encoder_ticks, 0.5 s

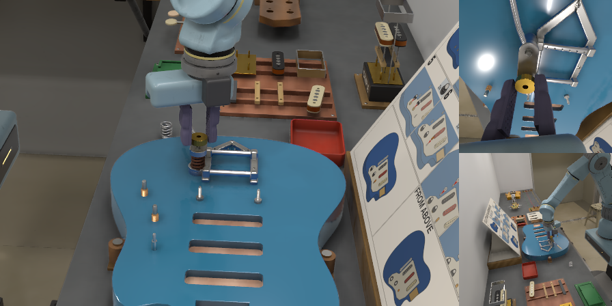R joints -29 31 -35 118 16 46 34, 494 12 102, 0 0 -100, 94 34 0, 22. Torso joints 525. Base. Camera 525 -871 583, 0 87 -50, 100 2 4
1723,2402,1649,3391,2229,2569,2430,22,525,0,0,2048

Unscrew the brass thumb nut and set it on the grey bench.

1865,2353,1854,3409,2073,2519,1858,13,526,0,0,2048
